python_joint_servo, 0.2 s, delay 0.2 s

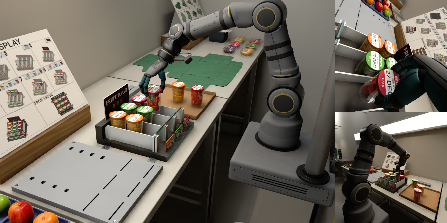R joints 1 12 -3 102 42 51 -82, 498 69 939, 2 0 -100, 58 82 1, 46, tips 13 10 104, 18 69 105, 3 68 105. Torso joints 456. Base. Camera 8 1035 1401, 37 -82 -45, -91 -42 2
arm.servo_j([0.021, 0.215, -0.050, 1.788, 0.736, 0.896, -1.431])
arm.gripper.move(0.046)
arm.move_thumb(0.013, 0.010, 0.104)
arm.move_index(0.018, 0.069, 0.105)
arm.move_middle(0.003, 0.068, 0.105)
torso.move(0.456)
base.move(0.000, 0.000, 0.000)

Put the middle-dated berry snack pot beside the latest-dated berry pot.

arm.servo_j([0.044, 0.275, -0.027, 1.871, 0.825, 0.783, -1.573])
arm.gripper.move(0.031)
arm.move_thumb(0.014, 0.031, 0.100)
arm.move_index(0.018, 0.054, 0.103)
arm.move_middle(0.003, 0.060, 0.104)
